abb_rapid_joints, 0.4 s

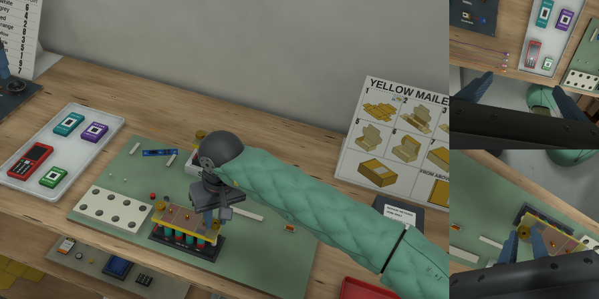R joints 107 44 -98 116 -78 88 30, 678 -129 922, 0 0 -100, -66 75 0, 24. L joints 103 62 -75 94 99 -115 35, 748 477 1112, 0 0 -100, 0 -100 0, 110. Torso joints 480. Camera 122 -286 1689, 70 19 -69, 33 -94 7
T_ROB_R: MoveAbsJ [106.8,43.8,-98.1,115.8,-78.2,87.8,29.5], vmax, fine, tool0;
T_ROB_R: g_MoveTo 23.6;
T_ROB_L: MoveAbsJ [103.5,61.6,-75.4,93.7,98.6,-115.4,34.9], vmax, fine, tool0;
T_ROB_L: g_MoveTo 110.0;
Set_torso [480.0];

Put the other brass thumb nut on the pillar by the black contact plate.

T_ROB_R: MoveAbsJ [104.8,43.9,-95.8,115.8,-78.8,89.5,-10.7], vmax, fine, tool0;
T_ROB_R: g_MoveTo 38.6;
T_ROB_L: MoveAbsJ [103.5,61.6,-75.4,93.6,98.6,-115.5,34.9], vmax, fine, tool0;
